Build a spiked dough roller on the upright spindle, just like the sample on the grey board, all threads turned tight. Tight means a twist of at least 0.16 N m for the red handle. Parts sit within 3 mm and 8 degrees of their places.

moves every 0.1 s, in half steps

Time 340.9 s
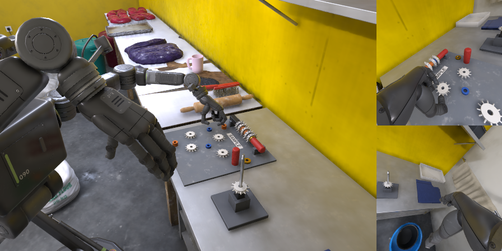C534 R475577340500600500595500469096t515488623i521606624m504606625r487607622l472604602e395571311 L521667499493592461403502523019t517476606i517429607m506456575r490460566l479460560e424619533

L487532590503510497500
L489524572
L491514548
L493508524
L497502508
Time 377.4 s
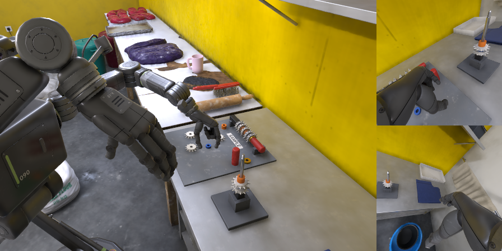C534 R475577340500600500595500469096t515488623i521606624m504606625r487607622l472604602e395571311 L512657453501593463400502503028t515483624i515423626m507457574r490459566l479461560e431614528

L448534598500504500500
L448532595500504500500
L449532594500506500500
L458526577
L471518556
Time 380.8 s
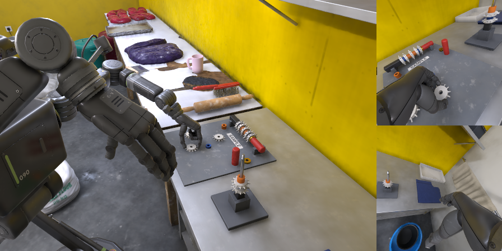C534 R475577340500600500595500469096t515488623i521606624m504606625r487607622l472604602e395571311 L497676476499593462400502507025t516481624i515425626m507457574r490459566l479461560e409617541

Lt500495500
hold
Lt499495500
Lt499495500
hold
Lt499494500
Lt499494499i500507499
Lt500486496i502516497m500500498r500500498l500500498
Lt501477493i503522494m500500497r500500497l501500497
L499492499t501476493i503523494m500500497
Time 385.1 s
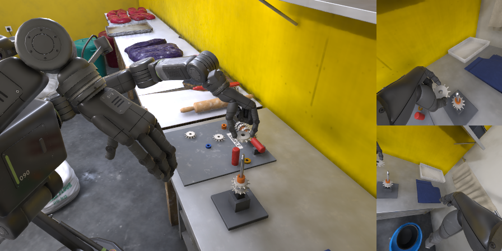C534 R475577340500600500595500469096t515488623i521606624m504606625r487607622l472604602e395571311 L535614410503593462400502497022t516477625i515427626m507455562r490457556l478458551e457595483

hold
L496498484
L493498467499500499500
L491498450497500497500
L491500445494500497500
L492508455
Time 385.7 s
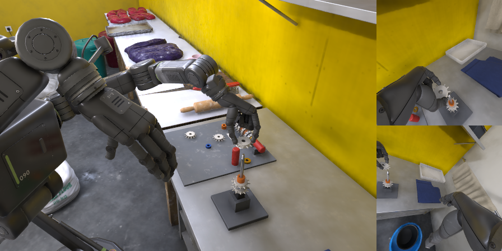C534 R475577340500600500595500469096t515488623i521606624m504606625r487607622l472604602e395571311 L534614403504592461400503497022t516477625i515427626m507455562r490457556l478458551e458595478

L493516473
L496524490
L497528497
L499528501
L499528501e503506503
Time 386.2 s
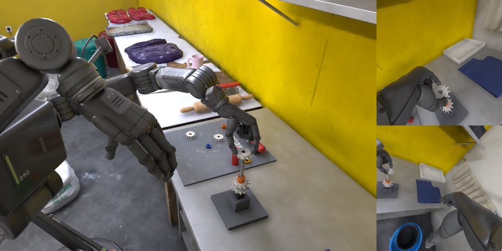C534 R475577340500600500595500469096t515488623i521606624m504606625r487607622l472604602e395571311 L534621398504591460400503497022t516477625i515427626m507455562r490457556l478458551e459598477

L497532500
L497538500
L497550500
L497562500
L499560501
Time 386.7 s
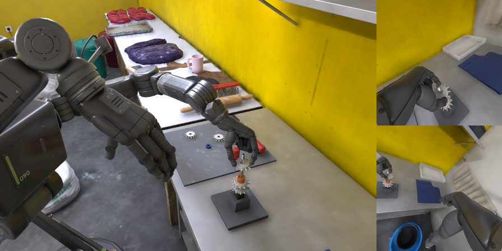C534 R475577340500600500595500469096t515488623i521606624m504606625r487607622l472604602e395571311 L534632398504591460400503497022t516477625i515427626m507455562r490457556l478458551e459602479

L499550501
L499538501
L497526500
L497514500
hold
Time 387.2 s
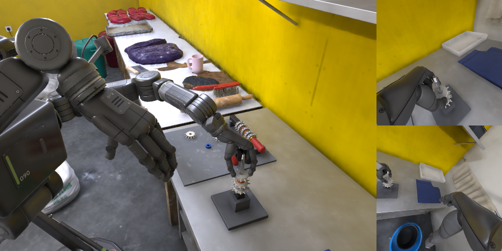C534 R475577340500600500595500469096t515488623i521606624m504606625r487607622l472604602e395571311 L534641398505591460400504497022t516477625i515427626m507455562r490457556l478458551e460607481

Lt500488497i501512497
L497500500t500485496i501515496
Lt501483496i502517496
Lt501485497i502515497m500500501r500500501
L497498500t500494499i501508499m500501505r500501504l500500502
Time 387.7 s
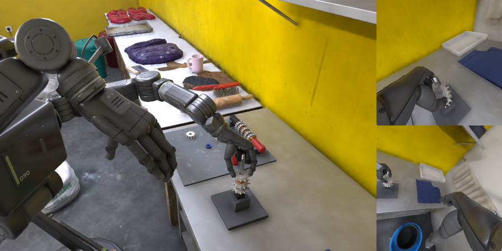C534 R475577340500600500595500469096t515488623i521606624m504606625r487607622l472604602e395571311 L534642398504591460400503497022t516477625i516426626m507455563r490457556l478458551e460607481

Lt499504500i499499500m500502510r500502508l501502504
Lt499507500i499496500m500500508r500501506l501503507
Lt499508500i500495500m500500506r500500502
Lt499507500i500495500r500500502l500501504
Lt499505500i500498500
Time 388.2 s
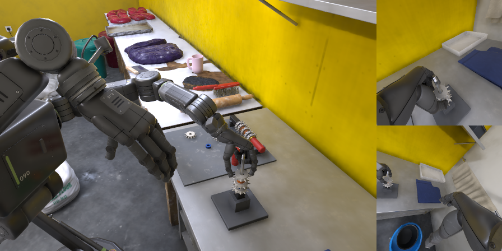C534 R475577340500600500595500469096t515488623i521606624m504606625r487607622l472604602e395571311 L534642398504591460400503497031t515485625i515422626m507456574r490459563l479461559e460607481

Lt499500500r500500502
L497490506t500498500i500501500r500500502
L498480516r500501501
L497476540r500501501e493484527
L496484568
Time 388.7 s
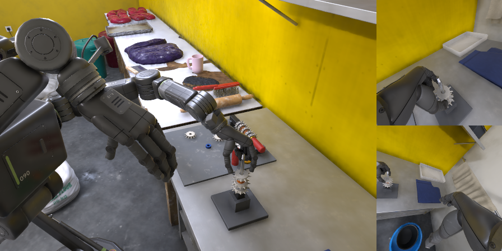C534 R475577340500600500595500469096t515488623i521606624m504606625r487607622l472604602e395571311 L534639401504591460400503497030t515484625i515422626m507456574r490460566l479461560e459606483

L494500595500494500500
L494516609501482501500
L494526614501472501500
L494528612501466501500
L493530613501464501500e466510566
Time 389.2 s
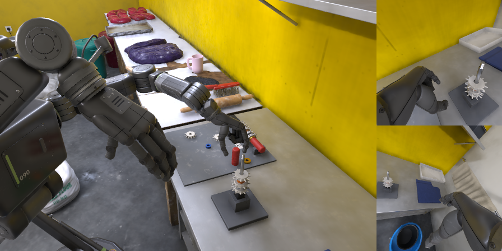C534 R475577340500600500595500469096t515488623i521606624m504606625r487607622l472604602e395571311 L533642424509592461401503484030t515484625i515422626m507456574r490460566l479461560e452608502

L493528610501464501500e468504556
L493528613501462501500
L493526610500464500500
L493530610501464501500
L494528609501464501500
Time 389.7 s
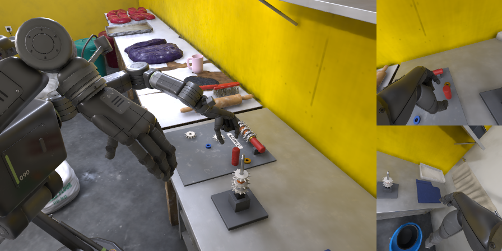C534 R475577340500600500595500469096t515488623i521606624m504606625r487607622l472604602e395571311 L532651456521592467413502451030t515484625i515422626m507456574r490460566l479461560e443611515

L494528609501464501500
L494528609501464501500e473508532
L494528612501464501500e474506528
L495528610501464501500e473506526
L494526612503462500500
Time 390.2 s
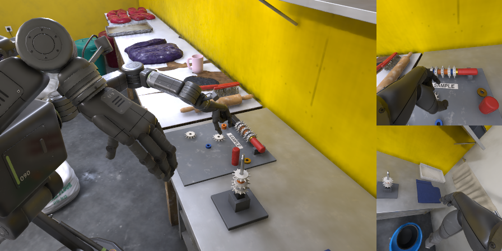C534 R475576340500600500595500469096t515488623i521606624m504606625r487607622l472604602e395571311 L532659484529592475432502427030t515484625i515422626m507456574r490460566l479461560e436613524

L493530610501462501500
L494526606500464500500
L494524600500466500500
L496520582503476500500
L495514561503488500500
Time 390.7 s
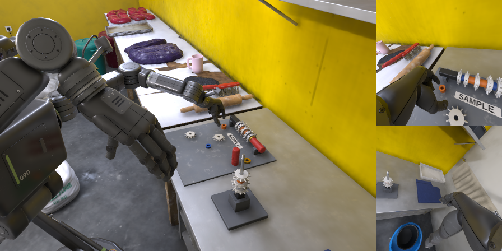C534 R475577340500600500595500469096t515488623i521606624m504606625r487607622l472604602e395571311 L531666510534593485456502410030t515484625i515422626m507456574r490460566l479461560e431616528

L497506537500496500500
L497500517
L499498504
hold
hold
hold
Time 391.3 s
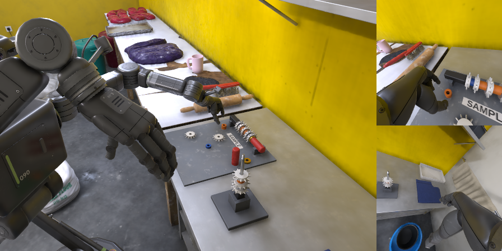C534 R475577340500600500595500469096t515488623i521606624m504606625r487607622l472604602e395571311 L531667515535593485458502409030t515484625i515422626m507456574r490460566l479461560e430616529

hold
hold
hold
L497496497
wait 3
L509506494t500495500i500505500
L520518492
L521528490t500495500i500506500e523500481
L516530493t500499500i500502500
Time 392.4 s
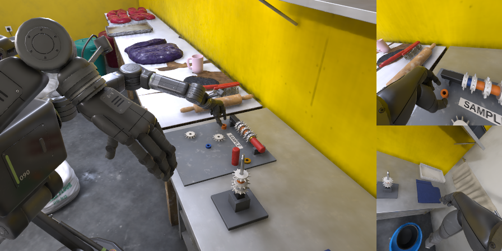C534 R475577340500600500595500469096t515488623i521606624m504606625r487607622l472604602e395571311 L534671513534593485458501409023t515480625i515427626m507456574r490460566l479461560e433617526

L506526497501500499500t501492498i501509498m500500499r500500499l500499499
L499524499t500498500i500501500m499500500r499500500l500499500
Lt500496499i500505499
L497504500t499502501i499497501m500500501l500500501
hold
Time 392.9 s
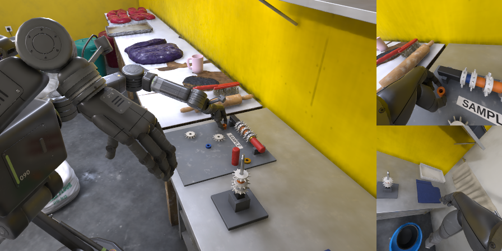C534 R475577340500600500595500469096t515488623i521606624m504606625r487607622l472604602e395571311 L535676513535593486458502410016t515475624i515432625m506457574r489460566l478460560e435618525

Lr501500500
L497496497
Lt500494500i500506500
Lt500493500
Lt500494500i500507500
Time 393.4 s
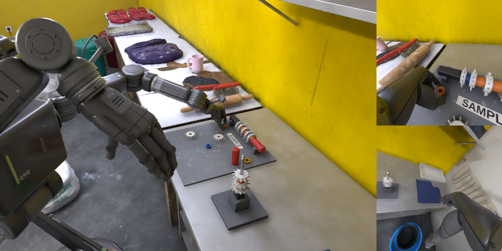C534 R475577340500600500595500469096t515488623i521606624m504606625r487607622l472604602e395571311 L535676513535593486458502409012t515472625i515434626m506457574r490460566l478461560e435618525

Lt500495500i500507500
Lt500498499i500504499
Lt500494498i501507498m500500498r500500498l501500498
L499488499t501493498i501506498m500500497r500500497
L499474499t501491498i501507498m500500497r500500497l501500497
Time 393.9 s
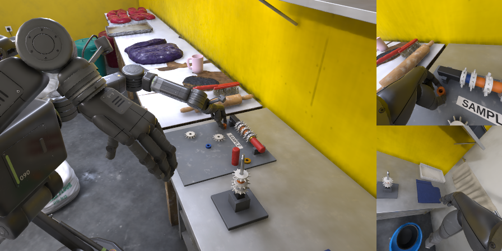C534 R475577340500600500595500469096t515488623i521606624m504606625r487607622l472604602e395571311 L535675513535593486458502409010t515471624i515437626m507456572r490460564l479461558e435618525

L497456491m500500497r500500497
L496442479t500492498m500500497r500500497l500500498
L498436455500506500500
L500438425500518500500m500500497r500499498l500500498
L499444407500528500500
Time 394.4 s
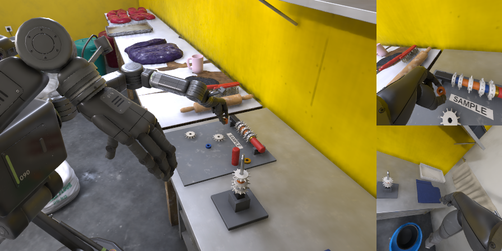C534 R475577340500600500595500469096t515488623i521606624m504606625r487607622l472604602e395571311 L535662503534593483451502413009t515471624i515437626m507456568r491460560l479460555e435615525

L499446398500532500500e516480485
L497446397500532500500m500500499r499499499l500499499
L497446400500532500500
L497446397500534500500
L497446400500534500500
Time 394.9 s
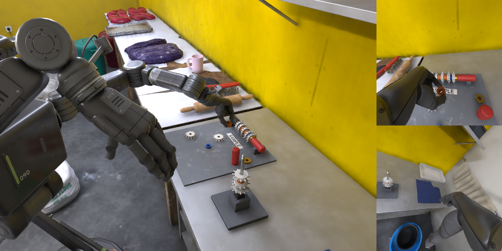C534 R475577340500600500595500469096t515488623i521606624m504606625r487607622l472604602e395571311 L535650477528593475429502430009t515471624i515437626m507456567r490459559l478460554e439611520

L499446398500534500500
L499446401500532500500e527478465
L499444398499532499500e527476462
L499446398499532499500e528478459
L499446398500534500500e529476452
